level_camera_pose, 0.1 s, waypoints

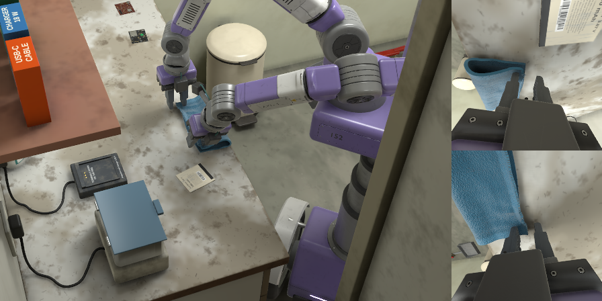R -88 1297 1369, -2 100 3, -93 0 -37, 27. L -28 1292 1221, -30 90 32, -91 -17 -38, 27. Camera 2164, 3 74 68, 100 -4 0
R478824592498600503407500463027 L493823555470590532409483462027

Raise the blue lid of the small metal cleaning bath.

R477814592499600503407500463027 L492812555469590531409482462027
